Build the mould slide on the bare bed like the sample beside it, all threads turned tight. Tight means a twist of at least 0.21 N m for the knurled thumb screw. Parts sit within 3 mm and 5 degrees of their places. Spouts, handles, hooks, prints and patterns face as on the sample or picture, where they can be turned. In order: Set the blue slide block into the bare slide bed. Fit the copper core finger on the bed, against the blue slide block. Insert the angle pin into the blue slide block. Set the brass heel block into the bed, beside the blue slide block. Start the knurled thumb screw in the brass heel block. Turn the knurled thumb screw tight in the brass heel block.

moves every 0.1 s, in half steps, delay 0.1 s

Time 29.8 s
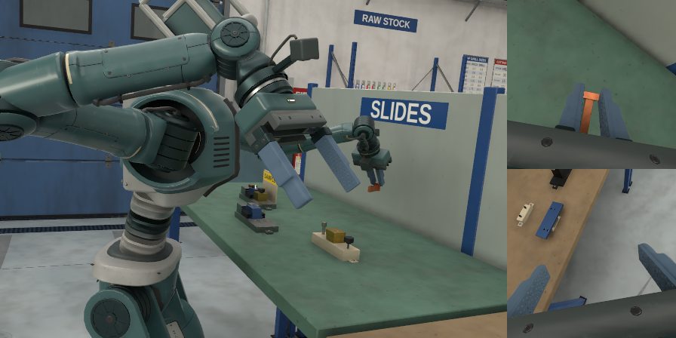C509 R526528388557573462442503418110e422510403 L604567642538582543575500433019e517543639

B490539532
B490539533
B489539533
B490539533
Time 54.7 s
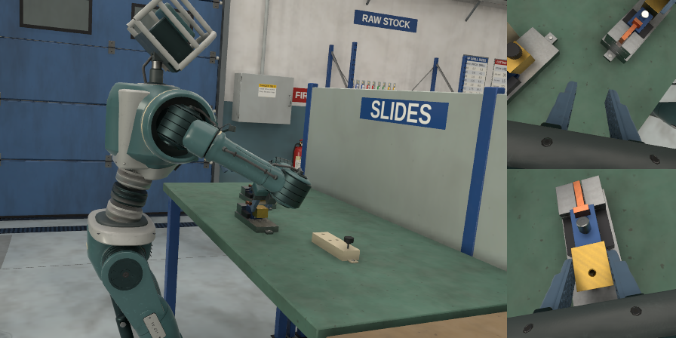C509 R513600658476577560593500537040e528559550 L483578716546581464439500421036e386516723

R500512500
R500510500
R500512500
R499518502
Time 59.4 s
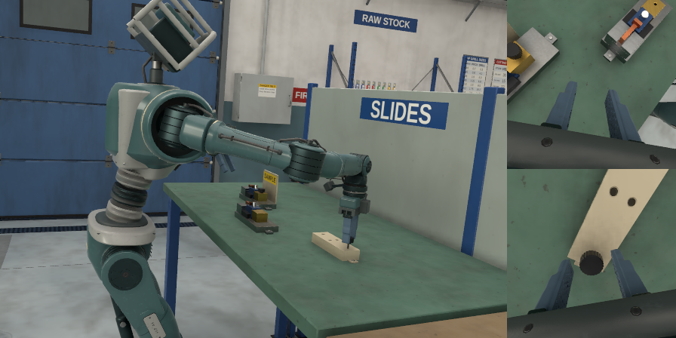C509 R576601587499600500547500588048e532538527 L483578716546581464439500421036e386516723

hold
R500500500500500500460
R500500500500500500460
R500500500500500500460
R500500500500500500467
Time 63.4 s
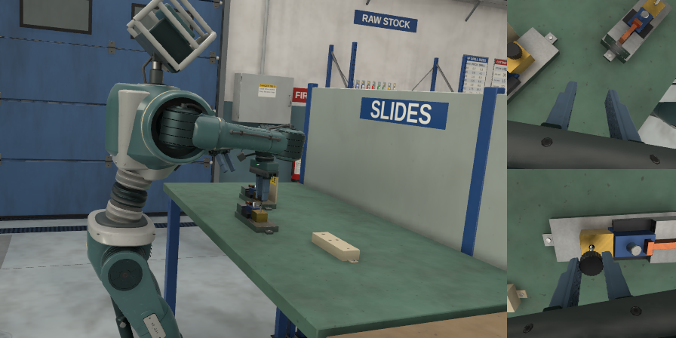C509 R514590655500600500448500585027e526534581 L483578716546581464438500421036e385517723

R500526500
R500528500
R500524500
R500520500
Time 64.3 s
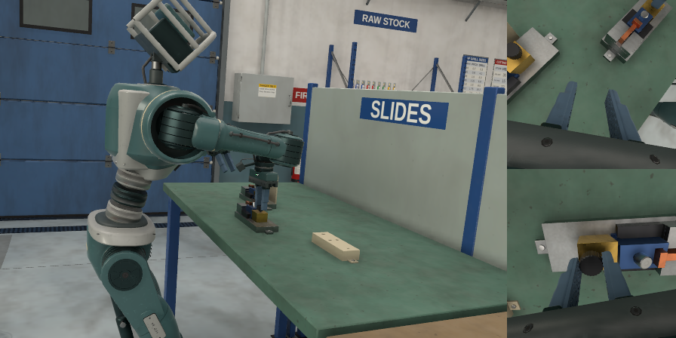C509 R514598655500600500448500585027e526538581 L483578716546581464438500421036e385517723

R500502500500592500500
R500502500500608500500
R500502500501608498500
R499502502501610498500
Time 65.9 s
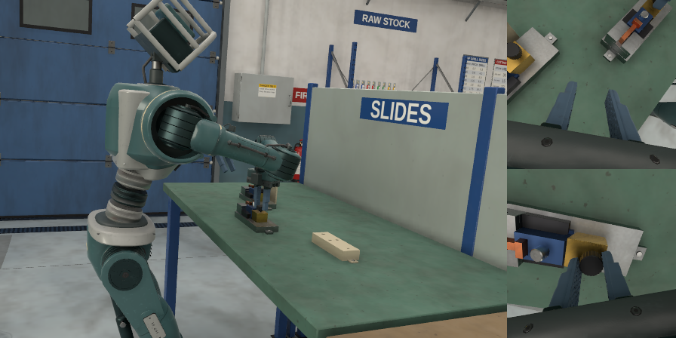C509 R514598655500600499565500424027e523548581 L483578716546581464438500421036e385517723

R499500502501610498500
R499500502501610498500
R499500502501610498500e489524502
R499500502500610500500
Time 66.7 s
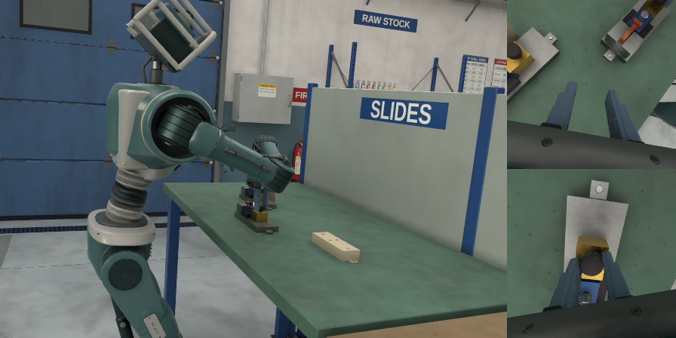C509 R514599655500600499420500441027e519556581 L483578716546581464438500421036e385517723

hold
hold
hold
R499500502500500500510
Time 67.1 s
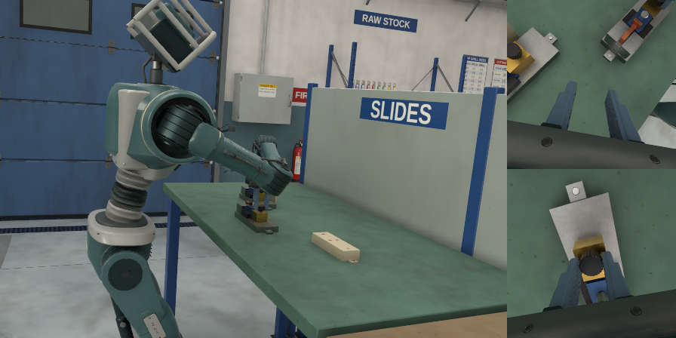C509 R514599655500600499406500466027e518558582 L483578716546581464438500421036e385517723

R499500502500500500509
hold
hold
R502500501500476500500
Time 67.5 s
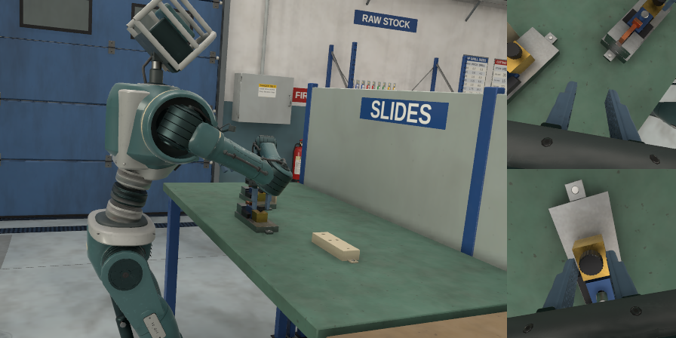C509 R514599655500600499406500466036e518558582 L483578716546581464438500421036e385517723

R502500501500432500500
R501500498500400500500
R499500497500392500500
R500500500500390500500
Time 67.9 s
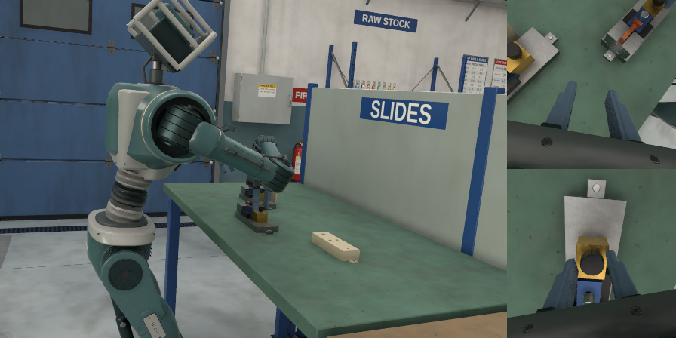C509 R514599655500600499429500429036e520555581 L483578716546581464438500421036e385517723

R500500500499390502500e507486498
R500500500499390502500
R500500500499390502500
R502498501502390501500
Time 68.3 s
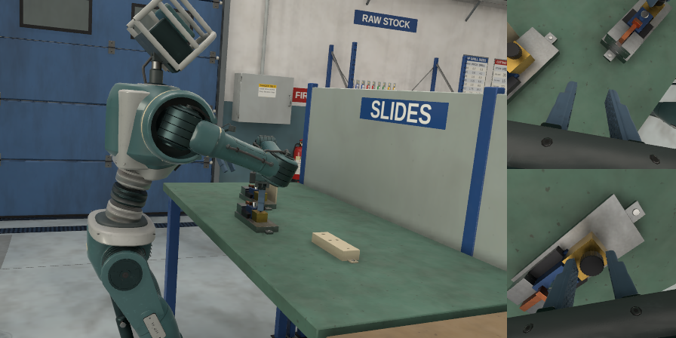C509 R514599655500600499504499400036e522551581 L483578716546581464438500421036e385517723

R500500500502390501500
R500500500500390500500
R500500500500390500500
R500500500499390502500
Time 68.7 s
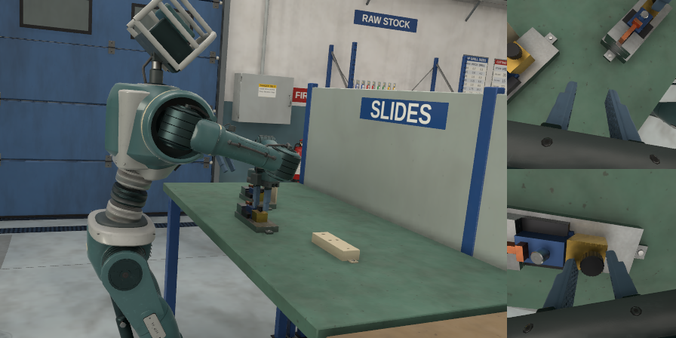C509 R514599655500600500576500435036e524547581 L483578716546581464438500421036e385517723

R500500500499390502500
R500500500500388500500
R500500500500388500500
R500500500500390500500
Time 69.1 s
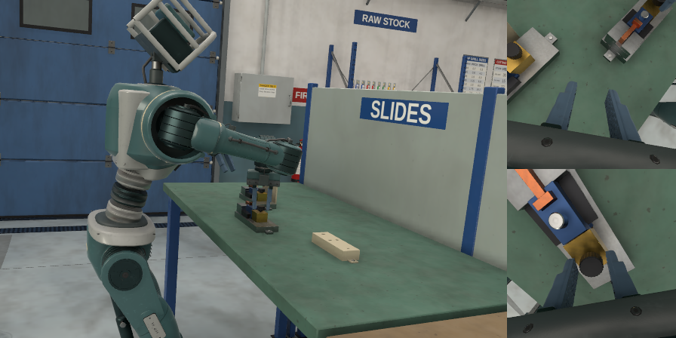C509 R514599655500600500599500513036e525543581 L483578716546581464438500421036e385517723

R500500500499390502500e500498500
R500500500499390502500
R500500500499390502500
R500500500500390500500
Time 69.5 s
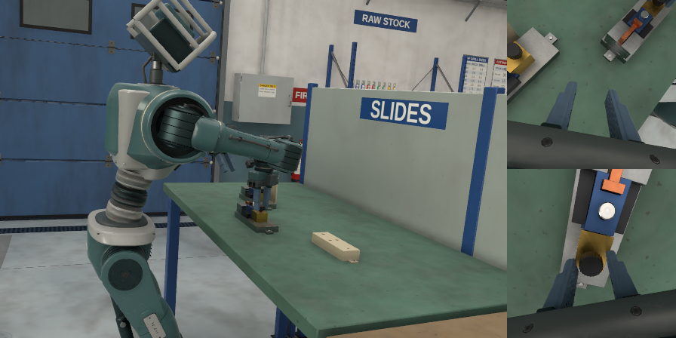C509 R514599655500600499558500581036e525542581 L483578716546581464438500421036e385517723

R500500500500390500500
R500500500499390502500
R500500500499390502500
R500500500502388501500
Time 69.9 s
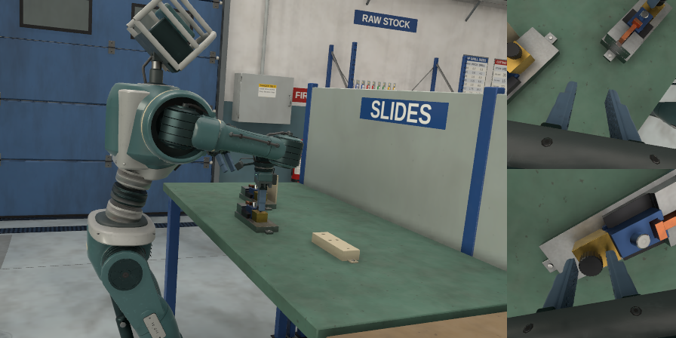C509 R514599655500600499479501598036e525539581 L483578716546581464438500421036e385517723

R500500500500388500500
R501500498500390500500
R500500500499390502500
R500500500499416502500
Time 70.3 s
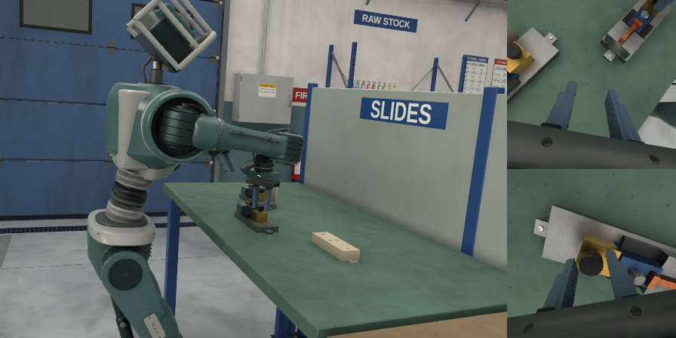C509 R514599655500600500414500550036e526537581 L483578716546581464438500421036e385517723

R499500502500458500500
hold
hold
R500500500500502500464
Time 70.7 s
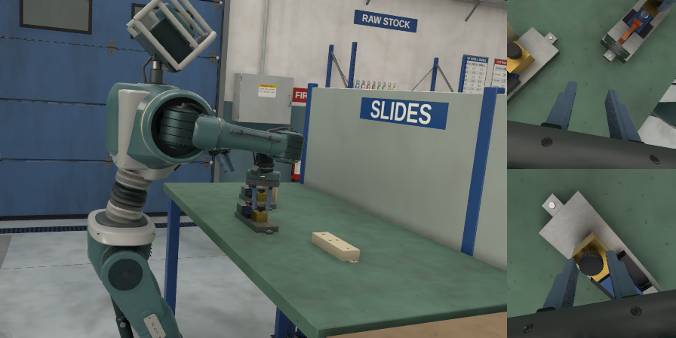C509 R514599655500600500401500513036e526536582 L483578716546581464438500421036e385517723

hold
hold
hold
hold
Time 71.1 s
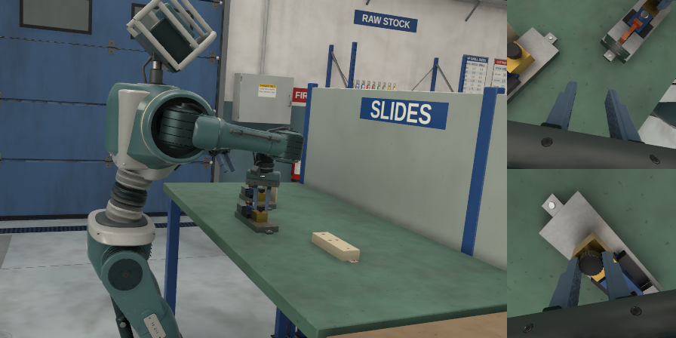C509 R514599655500600500401500514027e526536582 L483578716546581464438500421036e385517723

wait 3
R500502500500546500500
R500502500500592500500
R500502500500608500500
R500502500500610500500e499514497
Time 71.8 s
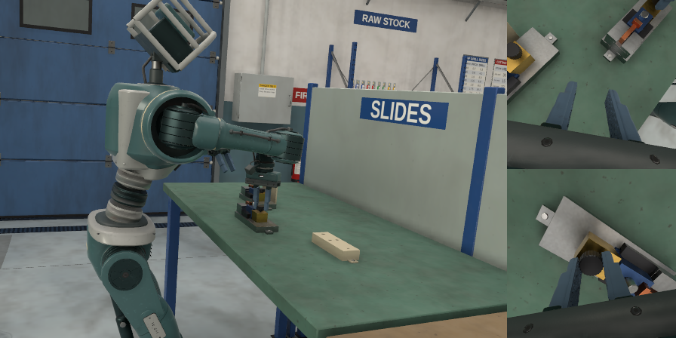C509 R514599655500600500411500546027e526537582 L483578716546581464438500421036e385517723

R500500500500610500500
R500500500501610498500
R500500500501610498500
R500500500500610500500
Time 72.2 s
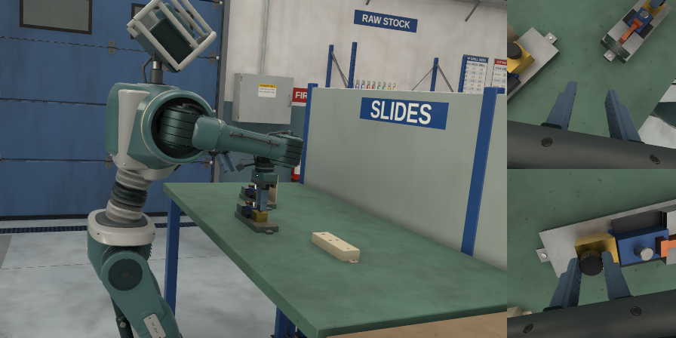C509 R514599655500600500473500596027e526539581 L483578716546581464438500421036e385517723

R499500502500610500500
R499500502498612499500
R499500502500612500500e496518501
R499500502500610500500 L499500502
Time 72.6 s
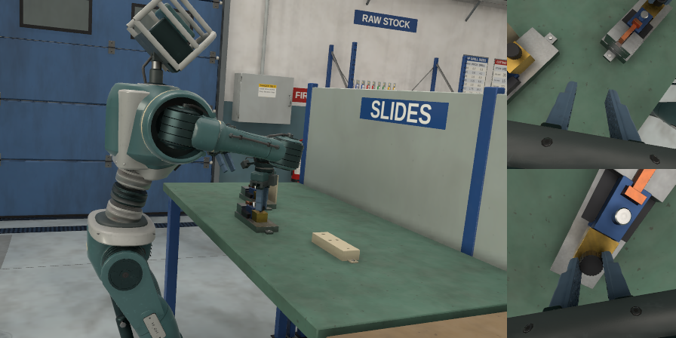C509 R514599655500600500553500585027e525541581 L483578716546581464438500421036e385517723

R499500502501610498500
R499500502501610498500
R499500504501610498500
R501500504501610498500
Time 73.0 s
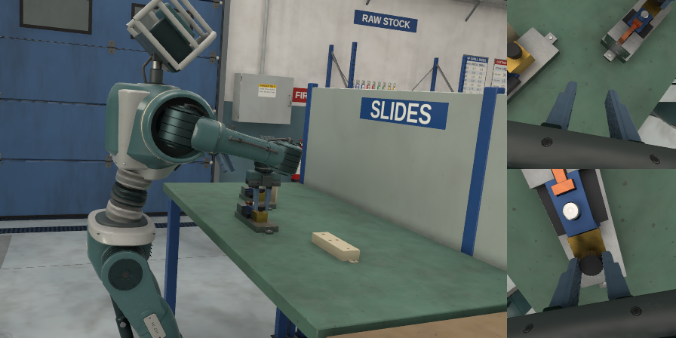C509 R514599655500600500598500518027e525544581 L483578716546581464438500421036e385517723

R501500503501610498500
R501500503501612498500
R501500503501612498500
R501500503501610498500
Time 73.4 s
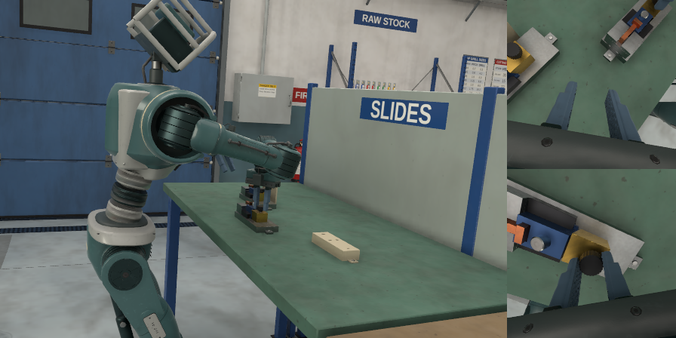C509 R514599655499600500580500440027e524547581 L483578716546581464439500421036e385517723

R501500503499610497500e490522503
R501500503499610497500
R501498503501610498500
R501498503501610498500
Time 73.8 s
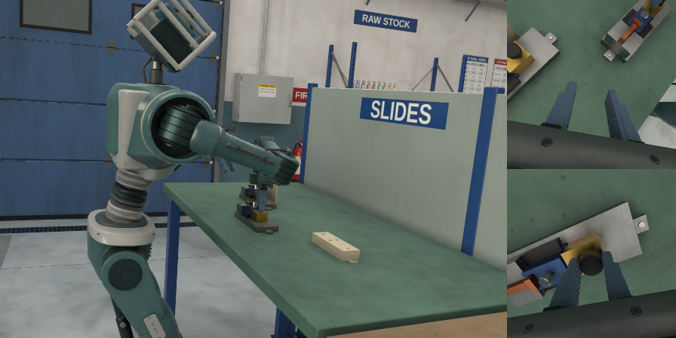C509 R514599655500600500510500400027e522551581 L483578716546581464438500421036e385517723

R501498503500612500500
R502498501500610500500
R502498501499610497500
R502498501498602499500
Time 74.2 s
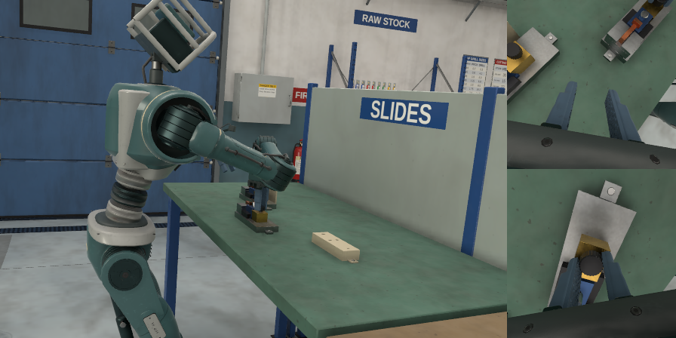C509 R514599655500600500433500426027e520555581 L483578716546581464438500421036e385517723

R502498501500566500500
hold
R500498500500504500500
hold
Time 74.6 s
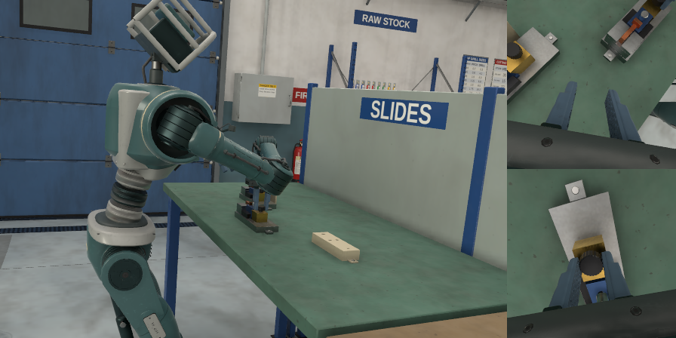C509 R514599655500600500406500466027e519557582 L483578716546581464438500421036e385517723

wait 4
R500496500
hold
hold
R500496500500500500510
R500496500500500500509
hold
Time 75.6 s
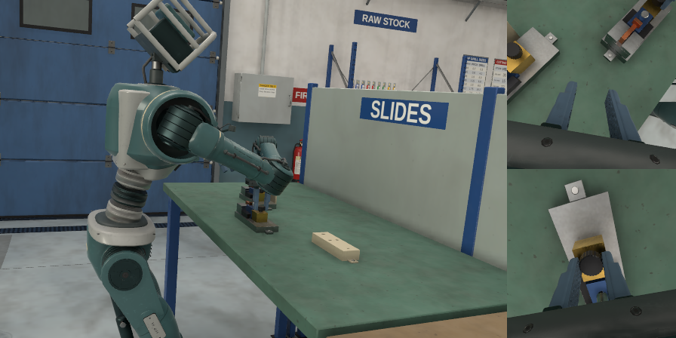C509 R514599655500600500406500467029e519557582 L483578716546581464438500421036e385517723

hold
R500502500500474500500
R500502500500430500500
R501500498500400500500
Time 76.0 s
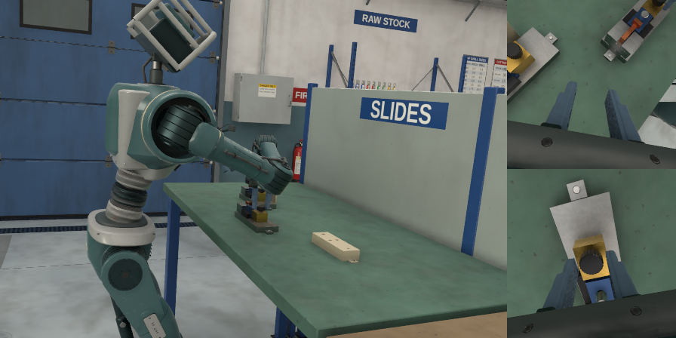C509 R514598655500600500409500460036e519557582 L483578716546581464438500421036e385517723

R500500500500392500500e510482497
R500500500499390502500
R500500500499390502500
R500500500500390500500
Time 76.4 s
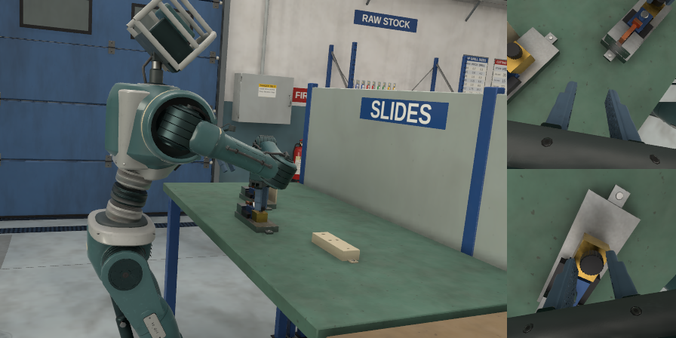C509 R514599655500600499464499407036e521553581 L483578716546581464438500421036e385517723

R500500500500390500500
R500500500500390500500
R502500501502390501500
R500500500499390502500
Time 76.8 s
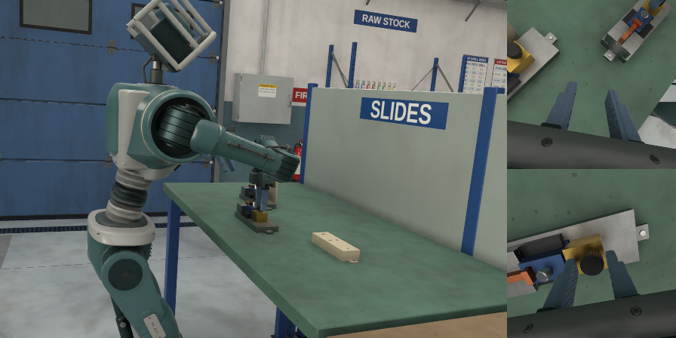C509 R514598655500600500544499410036e523548581 L483578716546581464438500421036e385517723

R500500500499390502500e503492499
R500500500500390500500
R501500498500390500500
R500500500500390500500
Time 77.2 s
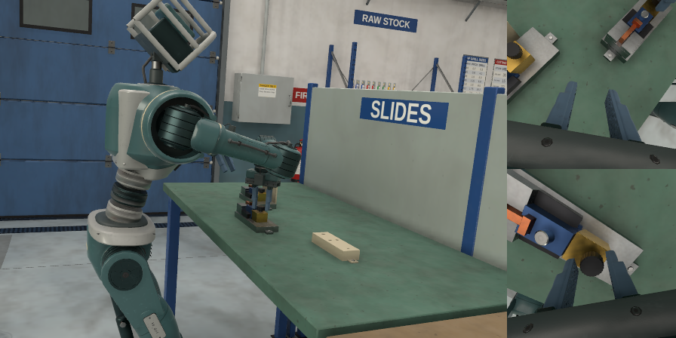C509 R514599655500600500596500472036e524545581 L483578716546581464438500421036e385517723

R500500500499390502500
R500500500499390502500
R500498500500390500500
R500500500500390500500
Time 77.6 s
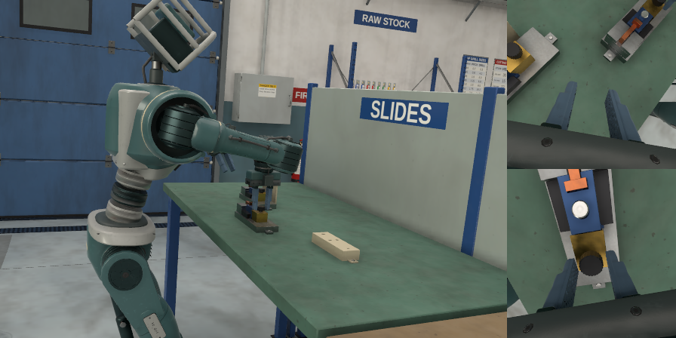C509 R514599655500600500586500551036e525542581 L483578716546581464438500421036e385517723

R500500500499390502500
R500500500499390502500
R500500500499390502500
R500500500500390500500
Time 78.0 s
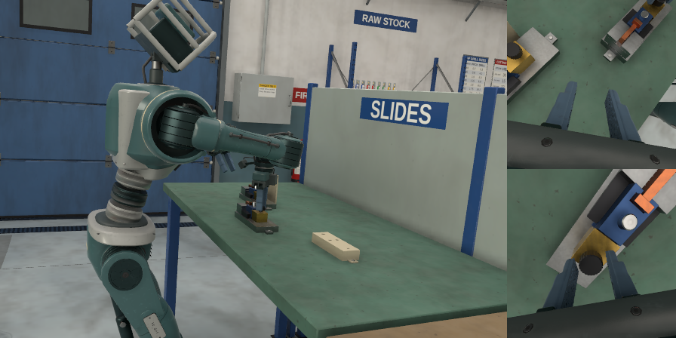C509 R514598655500600499520500598036e525539581 L483578716546581464438500421036e385517723

R500500500500390500500
R500500500499388502500
R500500500499390502500
R500500500500390500500
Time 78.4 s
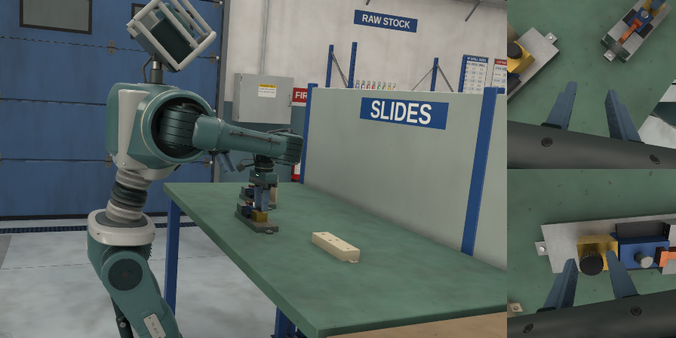C509 R514598655500600499441500581036e526537581 L483578716546581464438500421036e385517723

R500500500500390500500e501500498
R500500500499414502500
R500500500499458502500
hold
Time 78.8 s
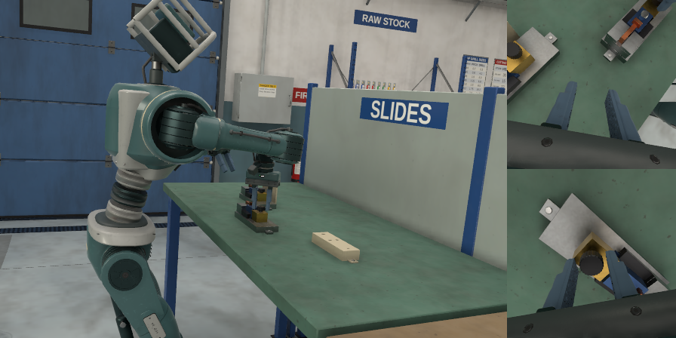C509 R514599655500600500402500518036e526537581 L483578716546581464438500421036e385517723

hold
R500500500500500500464
R500502500
hold
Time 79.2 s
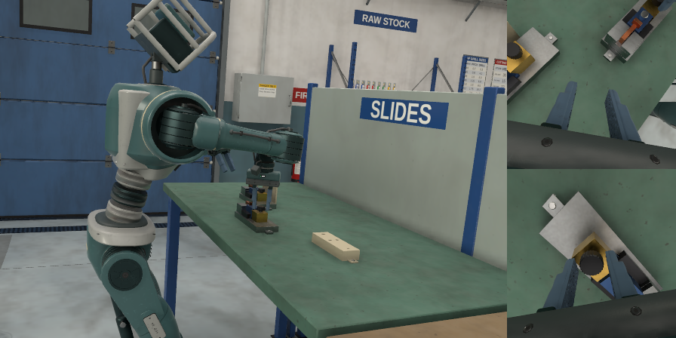C509 R514598655500600499401500513031e526536582 L483578716546581464438500421036e385517723

hold
hold
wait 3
R500502500501546498500
R500502500501594498500
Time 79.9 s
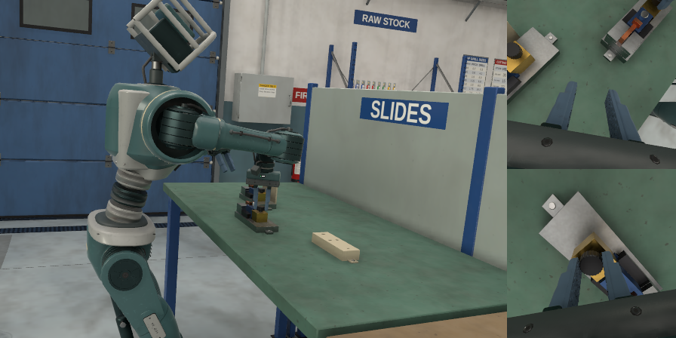C509 R514599655500600500402500518027e526537582 L483578716546581464438500421036e385517723

R500502500500610500500
R500502500500610500500
R500502500501610498500
R500502500501612498500
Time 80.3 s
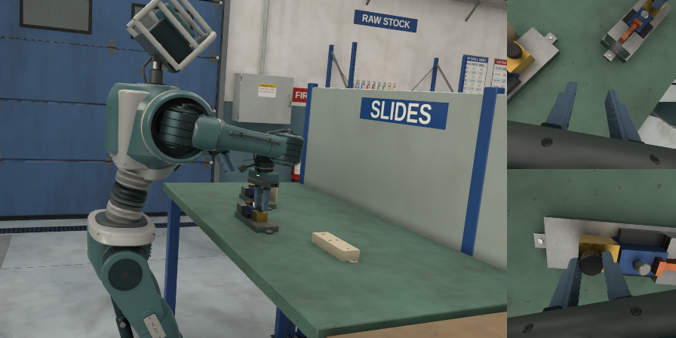C509 R514599655500600500445500583027e526538581 L483578716546581464438500421036e385517723

R500502500500612500500
R500500500500610500500
R500500500500610500500
R500500500500610500500e496520501
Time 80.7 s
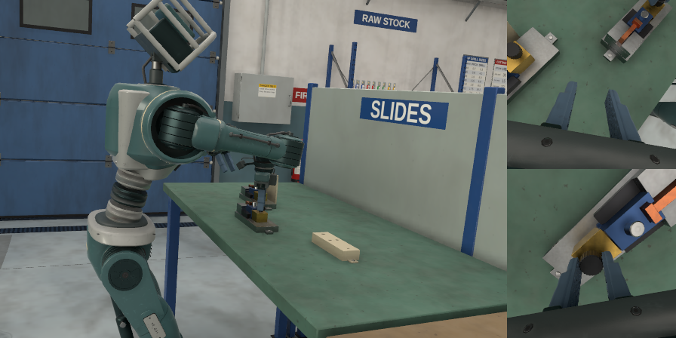C509 R514599655500600500524500597027e526539581 L483578716546581464438500421036e385517723

R500500500500612500500
R499500502500610500500
R499500502500610500500
R499500502500610500500
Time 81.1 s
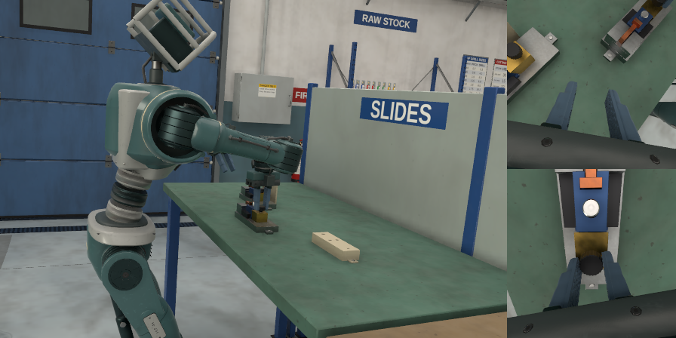C509 R514599655500600500588500548027e525543581 L483578716546581464438500421036e385517723

R499500502500610500500
R499500502498610499500
R501500503499610497500
R501500503501612498500
